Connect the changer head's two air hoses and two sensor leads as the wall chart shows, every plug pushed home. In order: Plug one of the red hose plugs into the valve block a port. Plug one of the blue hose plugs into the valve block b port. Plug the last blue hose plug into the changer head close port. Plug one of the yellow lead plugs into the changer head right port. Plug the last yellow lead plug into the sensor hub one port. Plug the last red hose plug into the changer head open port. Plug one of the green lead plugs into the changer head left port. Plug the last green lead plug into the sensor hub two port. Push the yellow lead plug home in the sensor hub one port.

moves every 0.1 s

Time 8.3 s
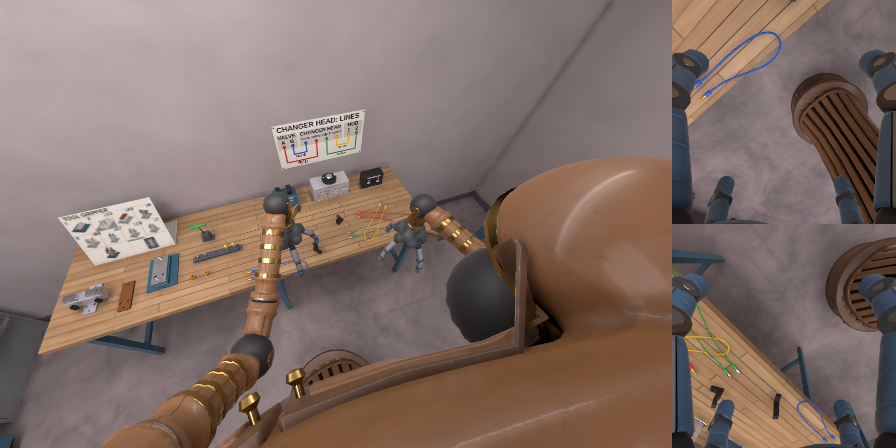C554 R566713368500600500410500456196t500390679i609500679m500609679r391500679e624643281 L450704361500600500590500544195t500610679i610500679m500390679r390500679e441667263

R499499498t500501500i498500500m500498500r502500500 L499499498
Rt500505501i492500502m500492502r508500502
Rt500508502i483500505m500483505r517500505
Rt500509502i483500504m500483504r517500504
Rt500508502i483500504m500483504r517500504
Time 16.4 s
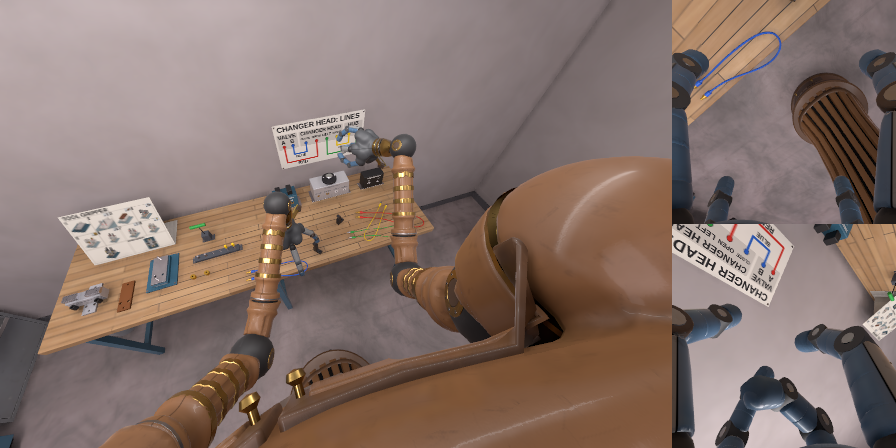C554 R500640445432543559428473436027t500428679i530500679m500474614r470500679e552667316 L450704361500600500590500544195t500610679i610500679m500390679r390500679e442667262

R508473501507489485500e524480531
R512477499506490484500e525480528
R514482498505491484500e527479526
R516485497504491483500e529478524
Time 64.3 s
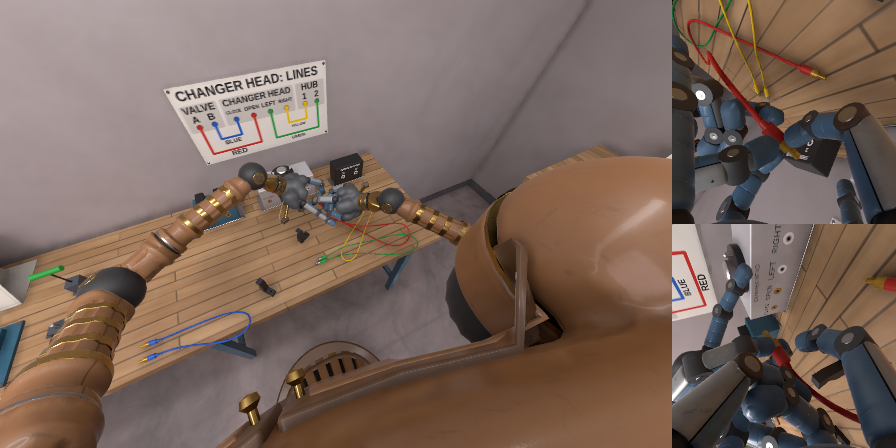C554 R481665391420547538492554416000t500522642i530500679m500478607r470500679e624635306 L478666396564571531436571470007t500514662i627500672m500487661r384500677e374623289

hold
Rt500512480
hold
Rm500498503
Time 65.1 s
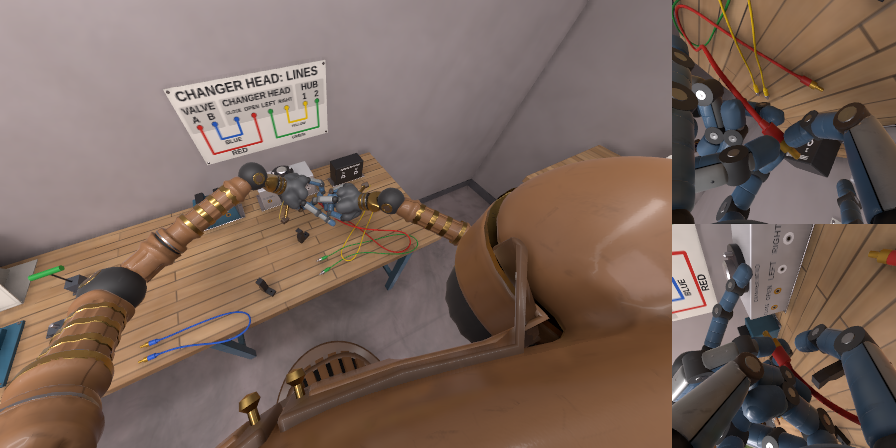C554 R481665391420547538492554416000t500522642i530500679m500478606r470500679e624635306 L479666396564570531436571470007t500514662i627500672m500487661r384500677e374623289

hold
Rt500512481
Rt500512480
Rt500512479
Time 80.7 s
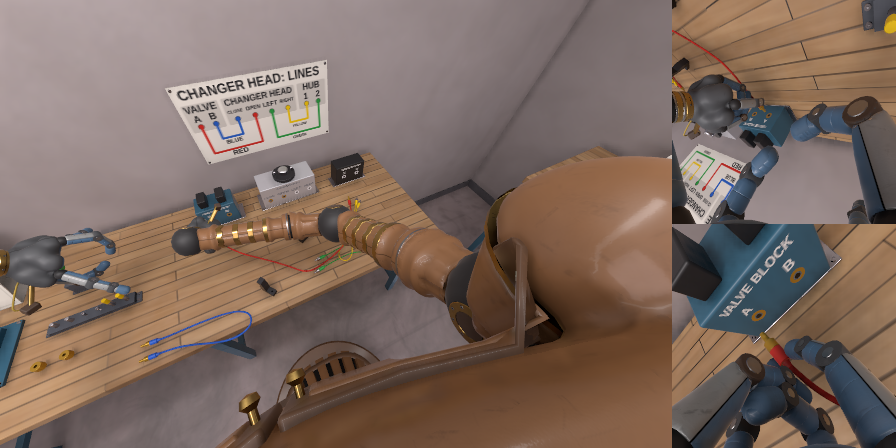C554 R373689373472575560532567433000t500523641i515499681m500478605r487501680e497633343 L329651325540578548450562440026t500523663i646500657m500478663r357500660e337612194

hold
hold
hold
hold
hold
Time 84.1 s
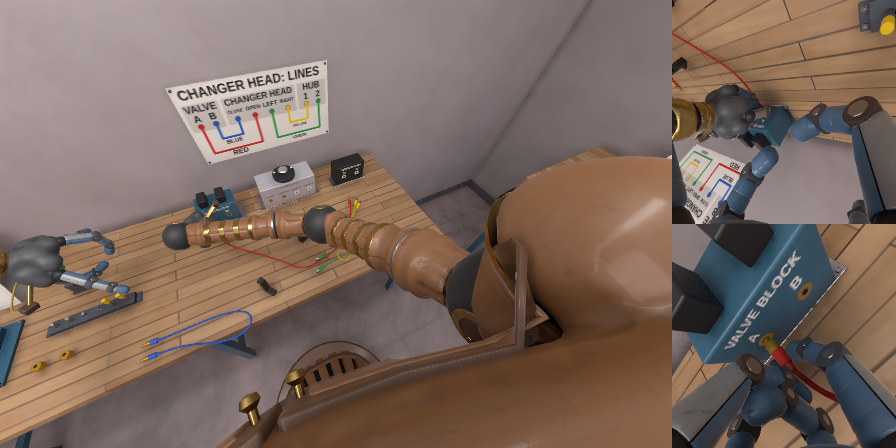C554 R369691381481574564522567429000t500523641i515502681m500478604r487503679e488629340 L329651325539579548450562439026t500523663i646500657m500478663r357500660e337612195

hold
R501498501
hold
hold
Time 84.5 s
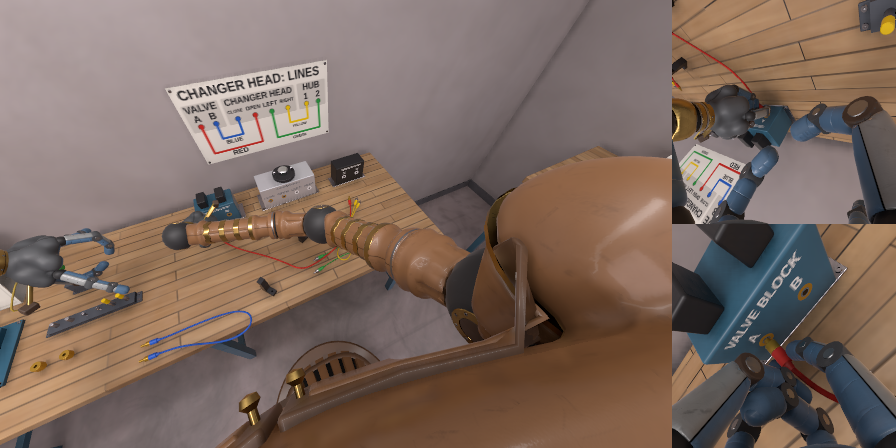C554 R369691381480574564522567429000t500523641i515501681m500477604r487503679e488629340 L329651325539579548450562439026t500523663i646500657m500478663r357500660e337612195

Rt500511481i502500500r497499500
Ri507500501r493500501
Ri507500501
Rt500511483i507500500r493500500
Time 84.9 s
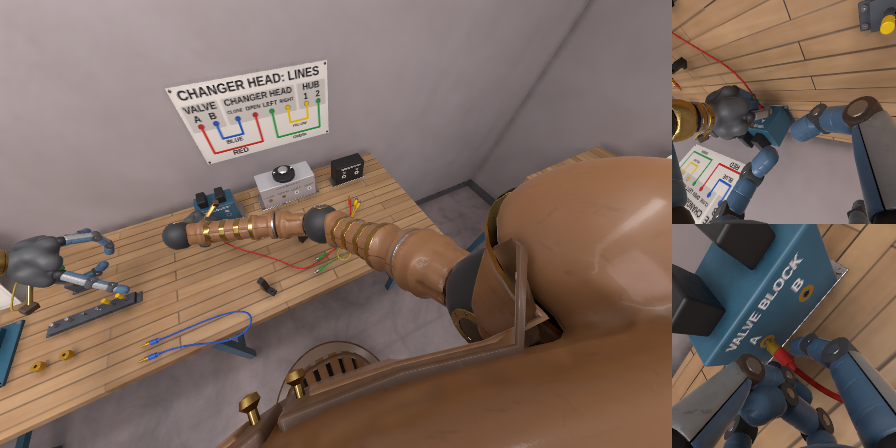C554 R369691382480574564522567429000t500523640i521502682m500478604r481503680e488629340 L329651325539579548450562439026t500523663i646500657m500478663r357500660e337612194

Ri504499499r493499500
Ri503499499r494498500
Rt500511483i501499498r497498499
hold
Rt500511483
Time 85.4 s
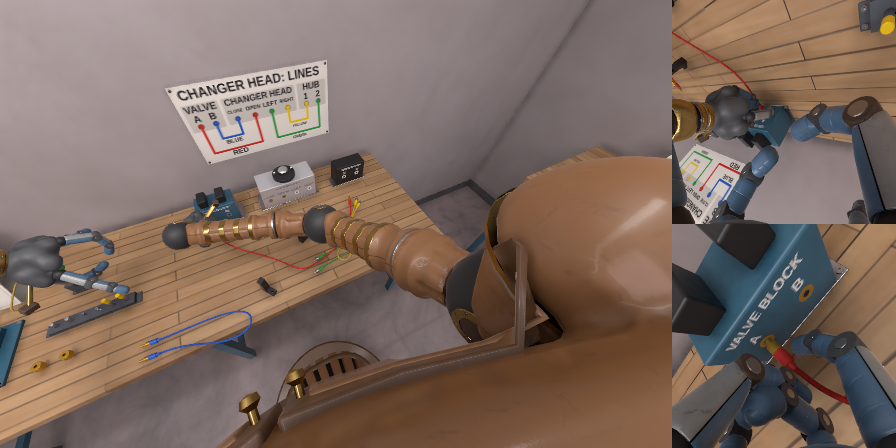C554 R369691382480574564522567429000t500523642i524501679m500477604r475501679e488629340 L329651325539579548450562439026t500523663i646500657m500478663r357500660e337612194

Rr500499500
Rt500511482
Rt500511480
Rt500511479
R504499496500496500500
R507499493500492500500
R509500493500491500500t500511482
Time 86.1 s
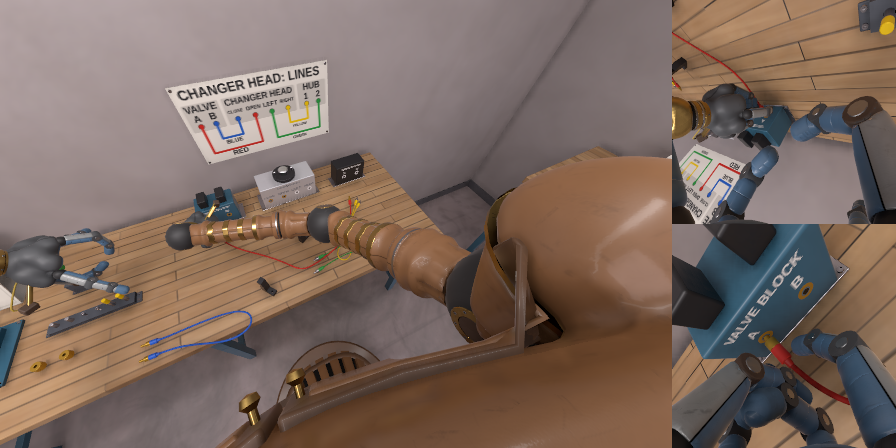C554 R371691380477574563526567431000t500523640i524500679m500477604r475500679e492631342 L329651325539579548450562439026t500523663i646500657m500478663r357500660e337612194

R508500493500491500500
R504499495499494500500
R502499498t500511482
R501499500500500500500t500511481
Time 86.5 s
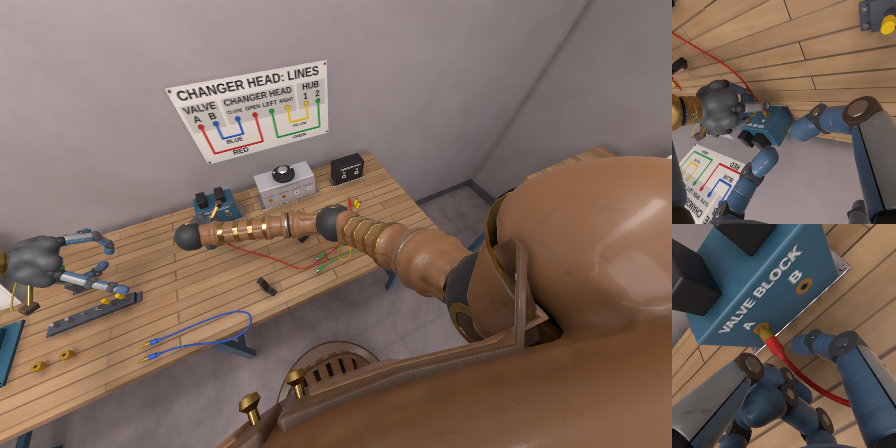C554 R372691378471575560533567433000t500523641i524500679m500477603r475500679e496632344 L329651325539579548450562439026t500523663i646500657m500478663r357500660e337612194

hold
Ri493500500r507500500
Rm500499505
Ri493499500r507500500
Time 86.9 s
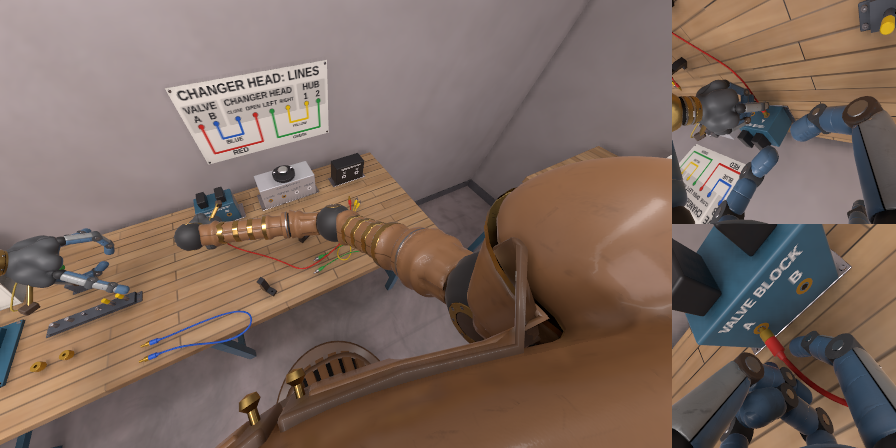C554 R372691378471574560532567433000t500523640i520501680m500477603r480500679e496632344 L329651325539579548450562439026t500523663i646500657m500478663r357500660e337612194

Rt500511482i491499498r507500499
Ri490500497r509500498
Rt500511482i489500496r510500497
Rt500511482i490500496r510500496
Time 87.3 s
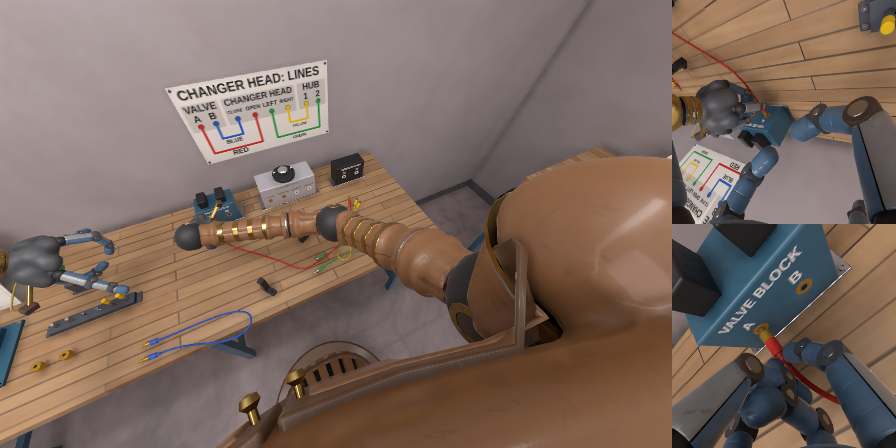C554 R372691378472574560532567433000t500523641i512500678m500478603r488500678e496632344 L329651325539579548450562439026t500523663i646500657m500478663r357500660e337612194

Ri487500493r512500494
Rt500511481i485500491
Rm500498504
Rt500510484
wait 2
R500498502
R499498504
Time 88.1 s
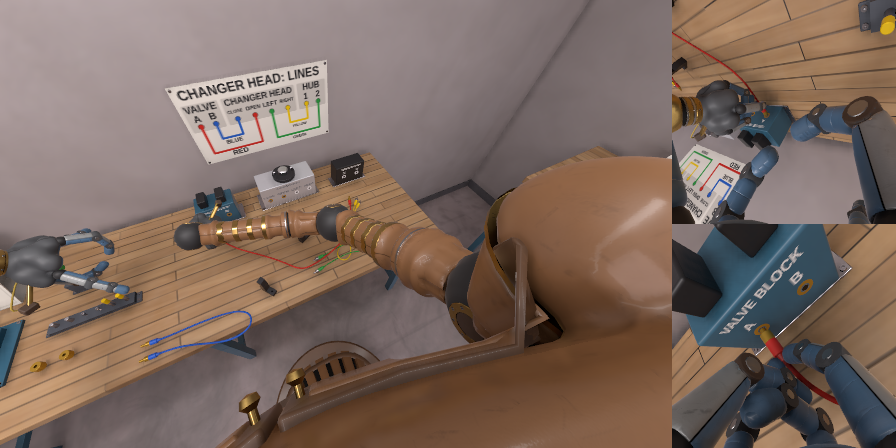C554 R371691378472575560533567433000t500523641i511501678m500478603r488501679e496632344 L329651325539579548450562439026t500523663i646500657m500478663r357500660e337612194

R498497505
R498497506
R497498507
R497498509
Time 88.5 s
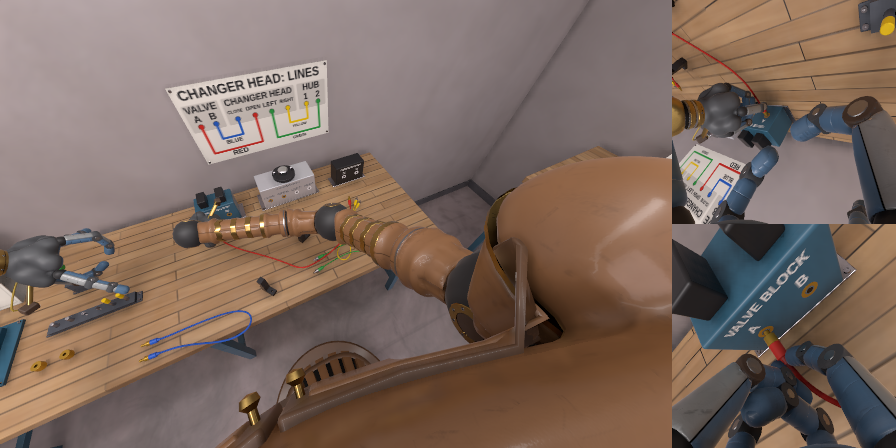C554 R370690380472575560533566433000t500523641i511505678m500478604r488505678e495631344 L329651326539579548450562439026t500523663i646500657m500478663r357500660e336612195

R497498510i490493494
R497498510i485489491
R498499510t500511482i485489491
R499499509t500511480
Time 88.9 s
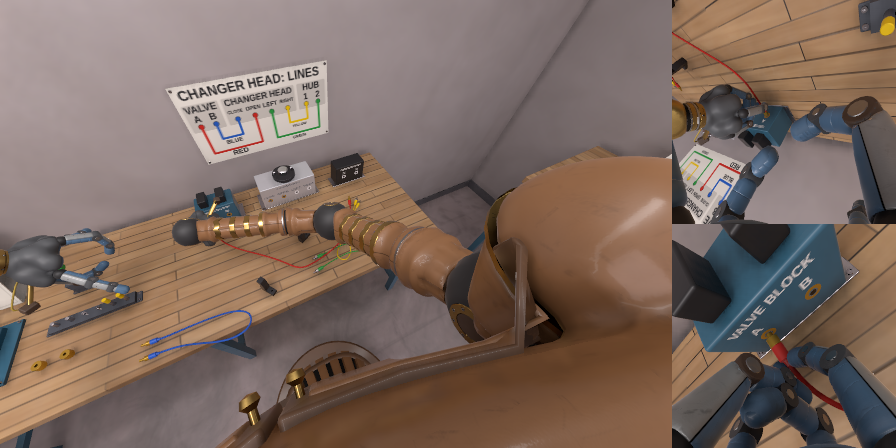C554 R370690381472575560533566432000t500523641i511507678m500478604r489507678e494631345 L329651326539579548450562439026t500523663i646500657m500478663r357500660e336612195

R501500506t500511482
R502501502t500510484
R503501499
R504500498
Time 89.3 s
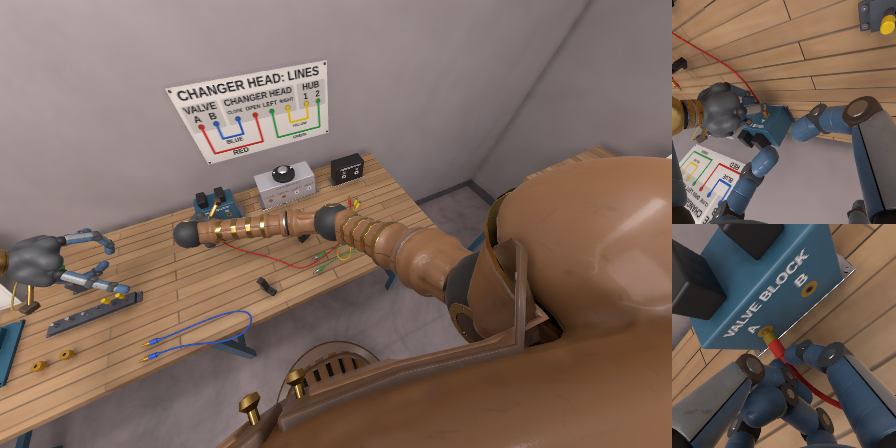C554 R371690379472575560533566433000t500523641i511502678m500478603r489502678e495632344 L329651326539579548450562439026t500523663i646500657m500478663r357500660e337612195

R503500499
Rt500511482i489498494
Rt500511480i487498493
Rt500511482i486497492
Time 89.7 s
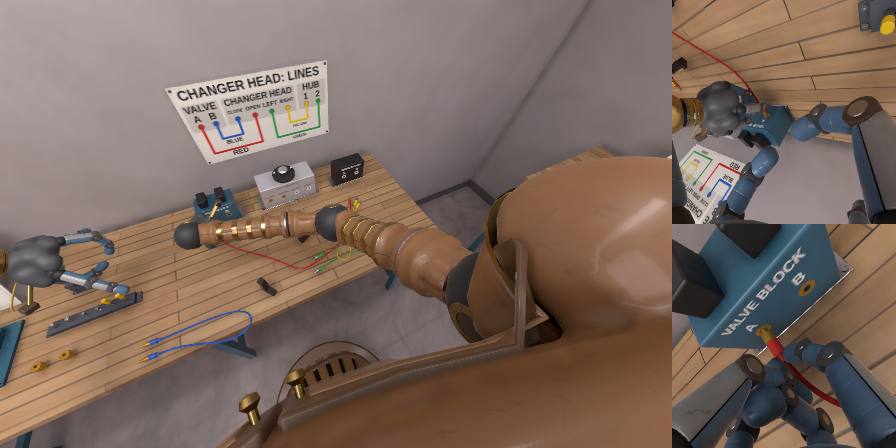C554 R371690379472575560533567433000t500523640i512501678m500478604r489501678e496632344 L329651325539579548450562439026t500523663i646500657m500478663r357500660e337612195

Rt500510484i485496491
hold
Ri485495491
R499498504
R498497506
R498496508
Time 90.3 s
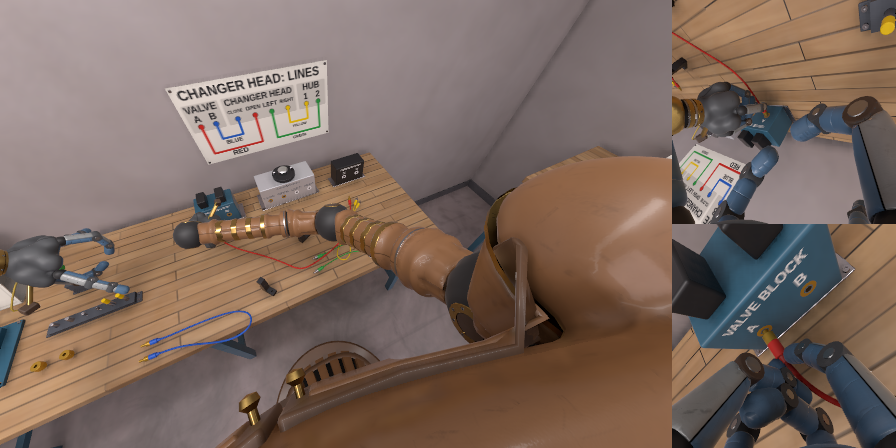C554 R371690379472575560533566433000t500523641i512502678m500477603r489502678e495632344 L329651325539579548450562439026t500523663i646500657m500478663r357500660e337612195

R498497509
R498497509
R498497510i487494493m500498504
R498498509i486490492
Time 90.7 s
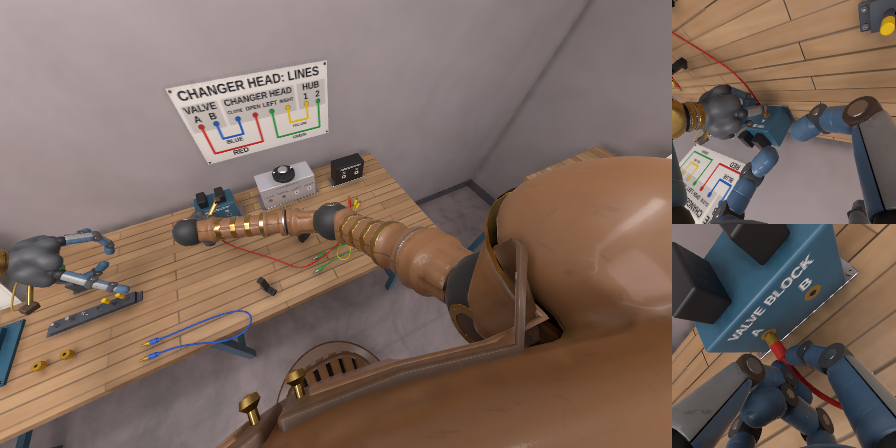C554 R370689381472575560533566433000t500524641i512505678m500478603r489505678e494631344 L329651326539579548450562439026t500523663i646500657m500478663r357500660e336612195

Ri485489491
Rt500511482
Rt500511481
Rt500511482
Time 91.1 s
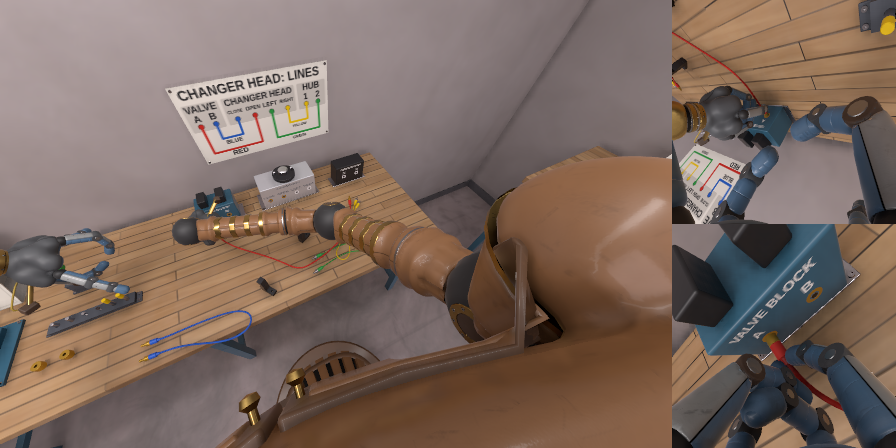C554 R370690381472575560533566433000t500524640i511504678m500478604r489505678e494631344 L329651326539579548450562439026t500523663i646500657m500478663r357500660e336612195

hold
R500499505
R501499503
R502500502
R502500501
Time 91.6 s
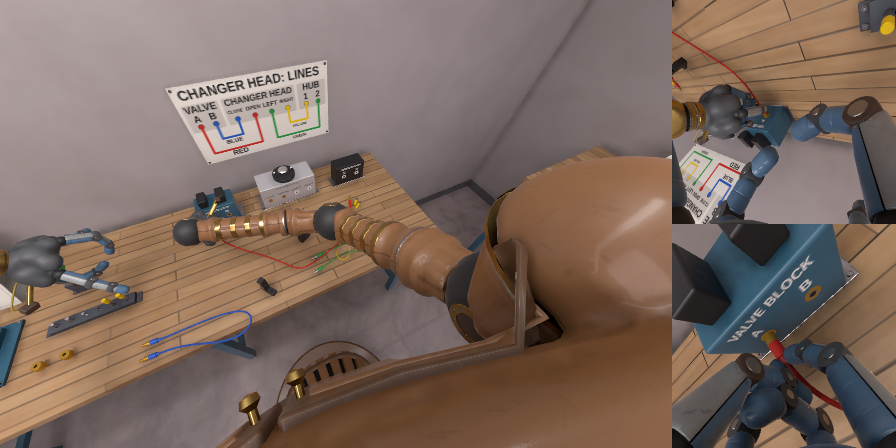C554 R370690381472575560533566433000t500524641i511502678m500477603r489502678e495631344 L329651325539579548450562439026t500523663i646500657m500478663r357500660e337612195

R502500500
hold
hold
hold
R502499500
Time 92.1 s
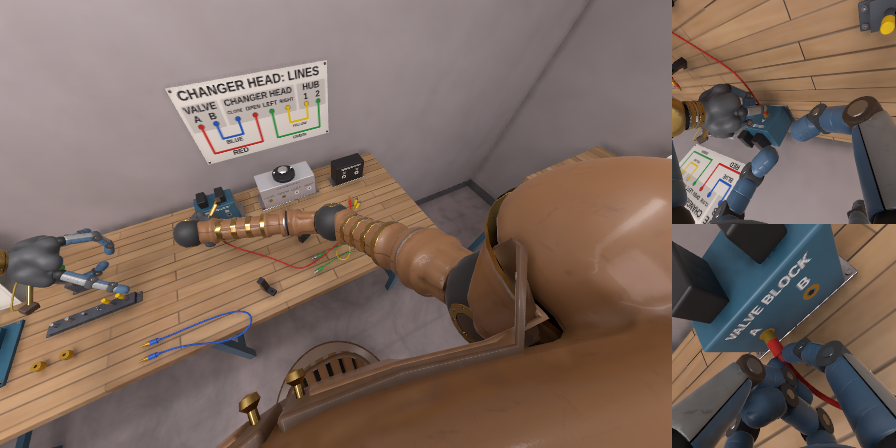C554 R370690380472575560533566433000t500524641i511500678m500478603r489501678e495631344 L329651325539579548450562439026t500523663i646500657m500478663r357500660e337612195

R503500499
hold
Rt500511480i489503494
Rt500511482i487505493
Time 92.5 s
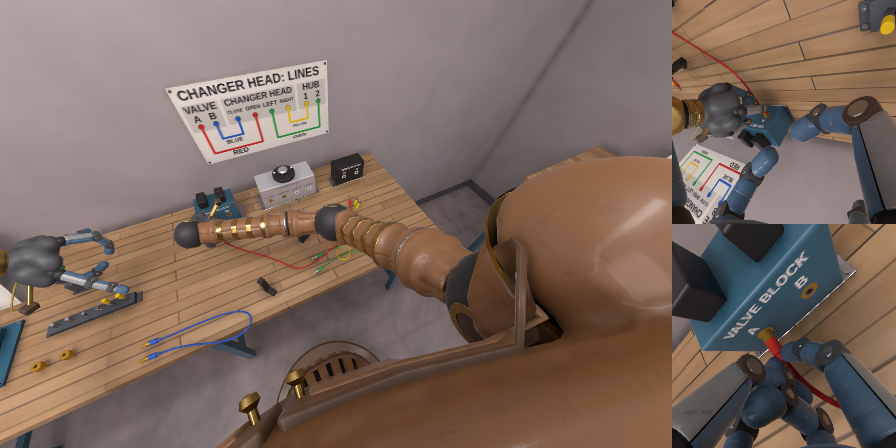C554 R371690380471574560532567433000t500524640i511499678m500478603r489500678e496632344 L329651325539579548450562439026t500523663i646500657m500478663r357500660e337612194

R501499500t500510484i486506491
Ri485506491
Rt500510484i507503501r493500501
Rr493499501
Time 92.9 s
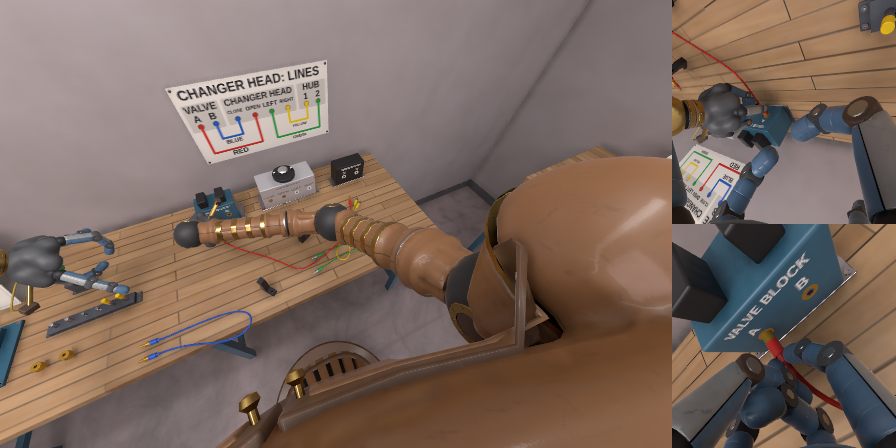C554 R371690380472574560532567433000t500524641i513502678m500477603r486501678e495632344 L329651325539579548450562439026t500523663i646500657m500478663r357500660e337612194

Rt500511482i507501500
Rt500511481i507498501r493499501
Rt500511482i507498500r493500500
Rt500510484i507498500m500498504r493500500
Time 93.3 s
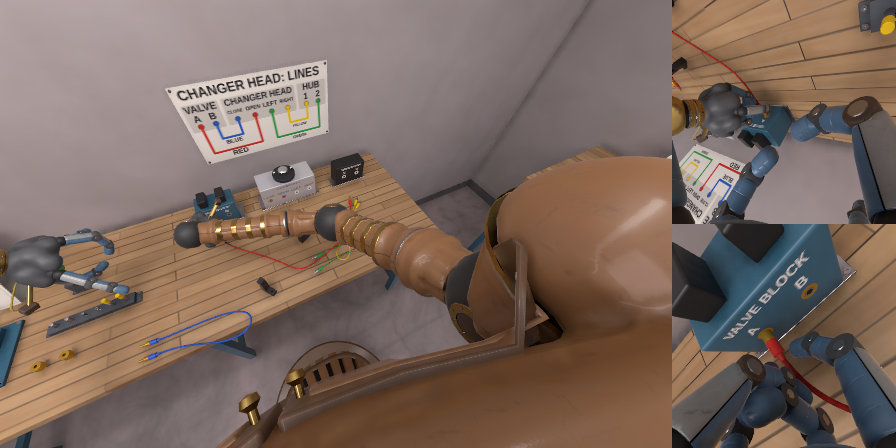C554 R371690380472574560532567433000t500524641i522501678m500478603r478500679e495632344 L329651325539579548450562439026t500523663i646500657m500478663r357500660e337612194

Ri507499500r493500500
Ri507499501r493500500
Rt500510484
Ri503500500
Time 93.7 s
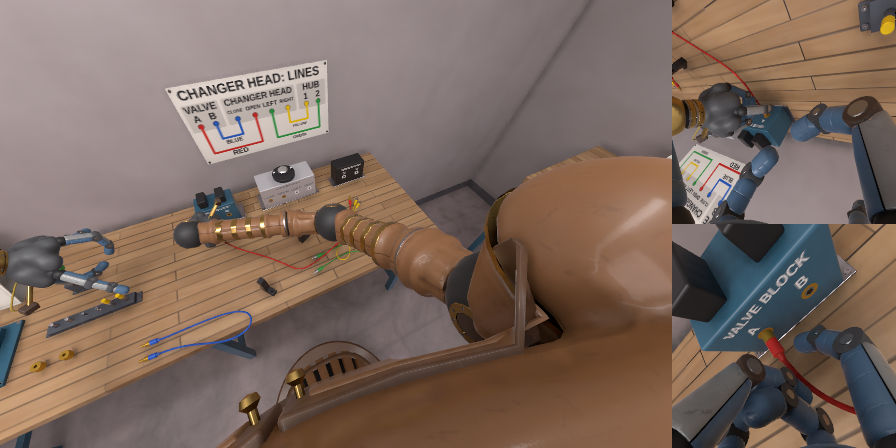C554 R371690380472574560532567433000t500524641i529500679m500478603r470500679e495632344 L329651325539579548450562439026t500523663i646500657m500478663r357500660e337612194

Rr499500500
hold
Rt500510482
R502497499 L502499498t500499500r497500497
R504488495t500511480 L504501493499497501500m500501500r495500496
R506477491 L507503486497493503500t500499500
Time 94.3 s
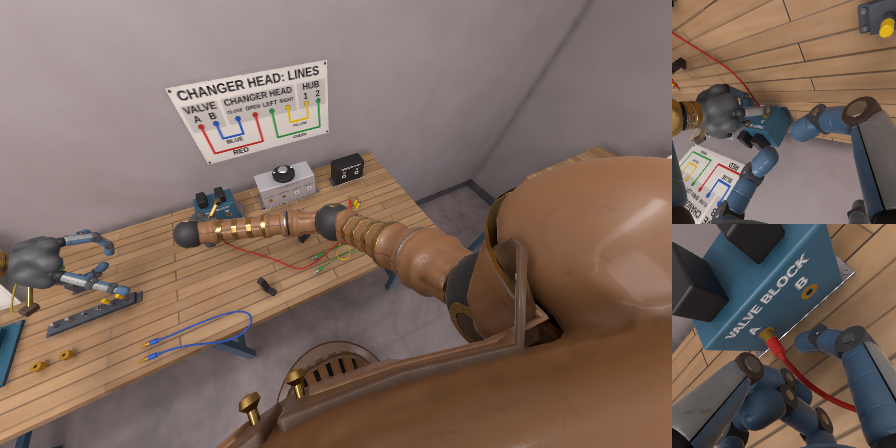C554 R371688379471574560532567433000t500524641i530500679m500477601r470500679e496632344 L330652324538579548451561438025t500522663i646500657m500478663r357500660e337612193

R508467486500500501500e502492508 L509505478495489504500r497500497e505498477
R510461483 L511506474493487504500
R514460479498500504500t500510483 L512507473492486504500
R518462477496501508500 L511508473492485504500
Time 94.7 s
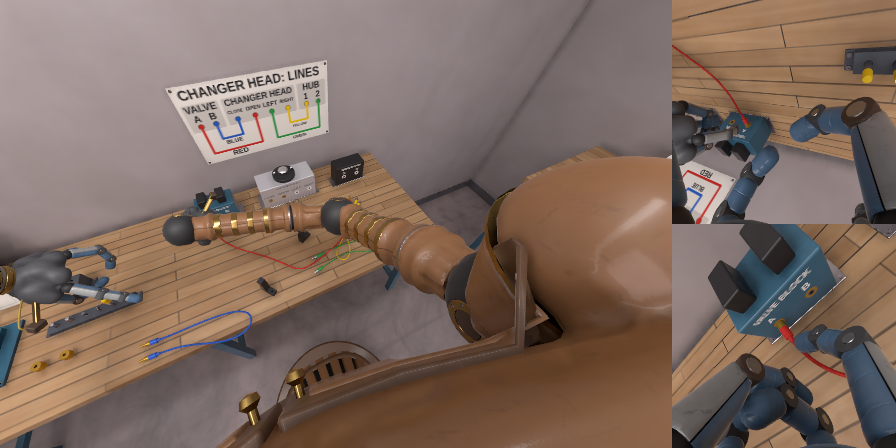C554 R375672371468574559530567432000t500524640i530500679m500478602r470500679e500630348 L333655314524586546461551424024t500522663i646500657m500479663r354500657e340612181

R521467475494501511500 L511507472492486504500
R523472474493500513500 L512507472491486503500e504493483
R524476474493500514500t500510482m500499505 L512508472491486502500e503493486
R524480475493500515500 L511508473491486502500e503495488
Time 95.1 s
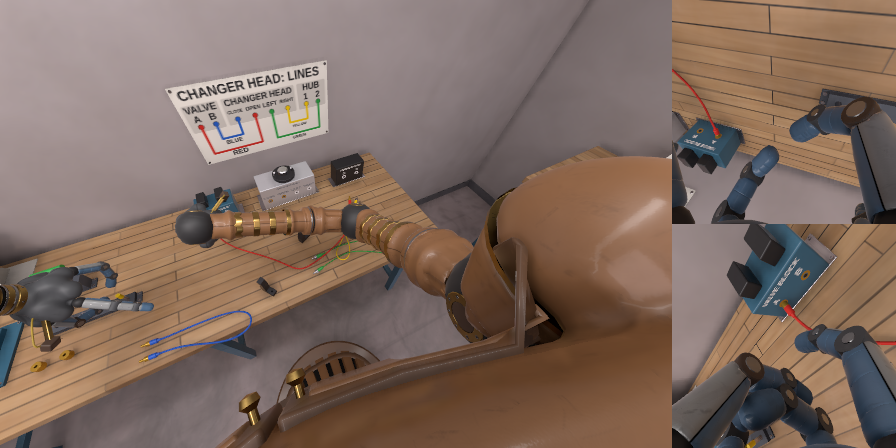C554 R384659360454572552517565426000t500524640i530500679m500477601r470500679e514638348 L337660301509592538478540411024t500522663i646500657m500479663r354500657e343610171

R523482476493500515500 L511509472490486501500e502496491
R522482477493500514500m500499505 L511508472490486501500e502497493
R519484479493501513500 L511509473491486501500e502497494
R516487483494501511500 L512510473491486500500
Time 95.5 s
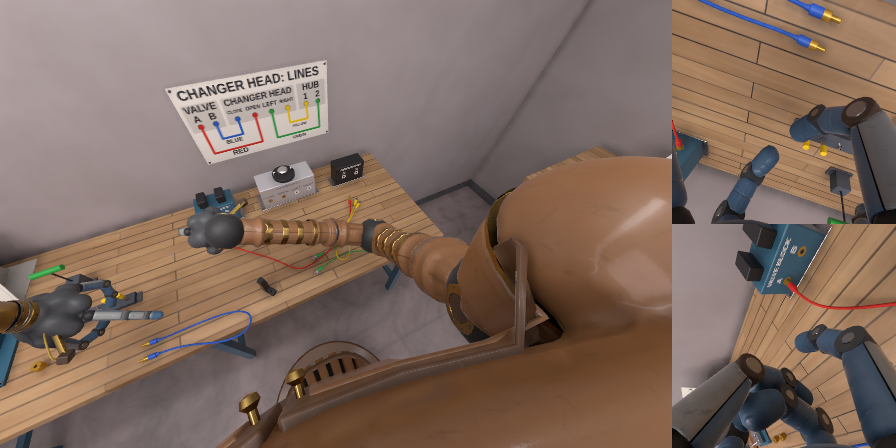C554 R393651350439565545503559419000t500524639i530500679m500478601r470500679e527649342 L341664288500596527499527404024t500522663i646500657m500479663r354500657e345609166

R513490486496500509500 L511511472490486499500
R510492490497500506500 L511514472490486499500
R506496495498500503500 L511516473490486498500
R502498498t500510482 L511518474491486498500
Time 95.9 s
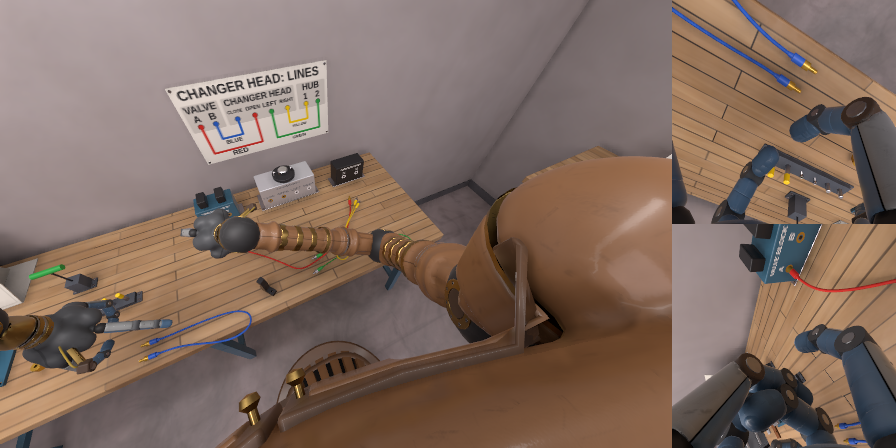C554 R396648345433561542498555416000t500524640i530500679m500478601r470500679e533654337 L345670276497599513521513403024t500522663i646500657m500479663r354500657e348610163

L510518477492488498500e504503496
L508515480493490498500e498492497
L507511484495492498500e493483499
L505508488496494498500e495489499
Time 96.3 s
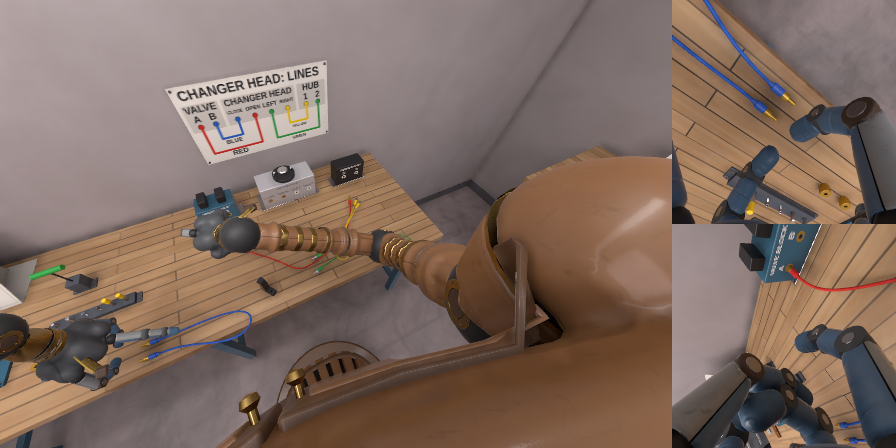C554 R396648345433561542498555416000t500524639i530500679m500478601r470500679e533654337 L349678266499600502537503407024t500522663i646500657m500479663r354500657e348608160

L503504494
Rt500510483
hold
hold
Rt500510482 L504509500
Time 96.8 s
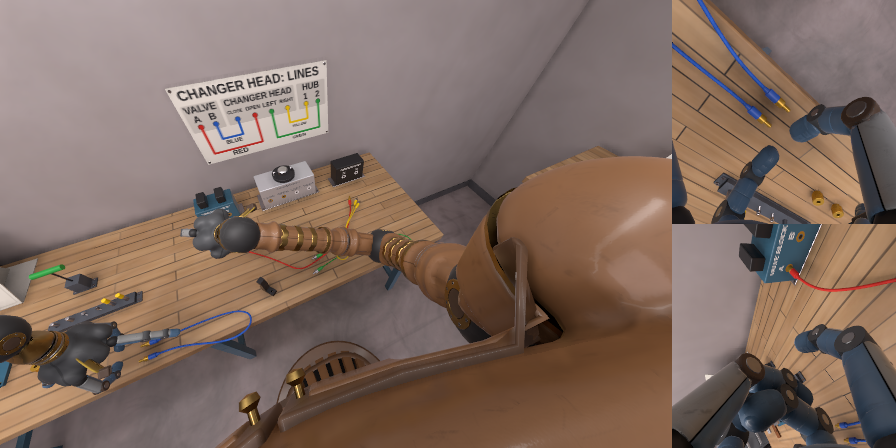C554 R396648345433561542498555416000t500524640i530500679m500478601r470500679e533654337 L349679265500600500540500408024t500522663i646500657m500479663r354500657e348607160

L507521501
L509530502
L510535502e499506507
L508534502e493495508
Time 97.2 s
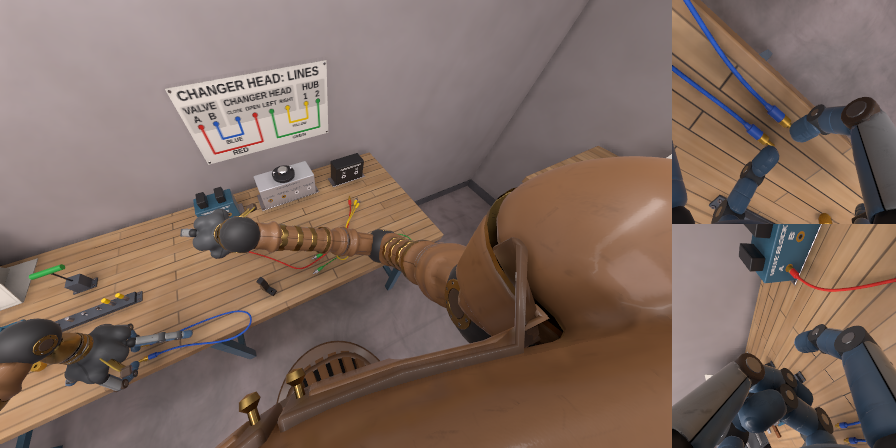C554 R396648345433561542498555416000t500524639i530500679m500478601r470500679e533654337 L352692266501600500540500408024t500522663i646500657m500479663r354500657e349612162

Rt500510483 L504529500e491490507
L502523499e490488508
L501516499e494494506
L501508500e499501503
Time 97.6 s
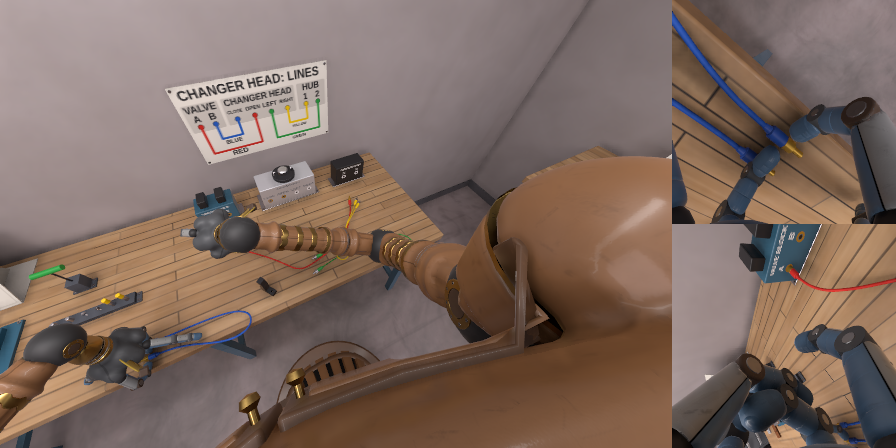C554 R396648345433561542498555416000t500524640i530500679m500478601r470500679e533654337 L353702266500600501540501408022t500522663i646500657m500480661r354500657e345607164

Rt500510482 L502507498m500497502e500503503
Lm500497503
Lm501496504
Lt500497500m500498503
